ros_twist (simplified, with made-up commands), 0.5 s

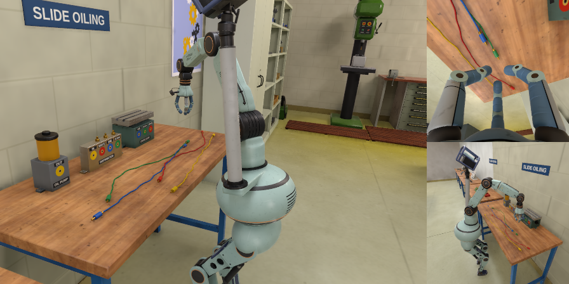R 458 -238 188, 0 -3 -100, 72 -69 2, 27, tips 0 -21 147, 19 11 146, -19 11 146. Base. Camera -528 1111 575, 48 -82 -32, -85 -52 5

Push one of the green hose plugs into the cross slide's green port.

twist: {linear: {x: 0.001, y: 0.001, z: -0.101}, angular: {x: 0.00, y: 0.01, z: 0.00}}
gripper: {position: 0.027}
thumb: {thumb_x: 0.000, thumb_y: 0.000, thumb_z: 0.000}
index: {index_x: 0.000, index_y: 0.000, index_z: 0.000}
middle: {middle_x: 0.000, middle_y: 0.000, middle_z: 0.000}
cmd_vel: {linear: {x: 0.000, y: 0.000}, angular: {z: 0.000}}
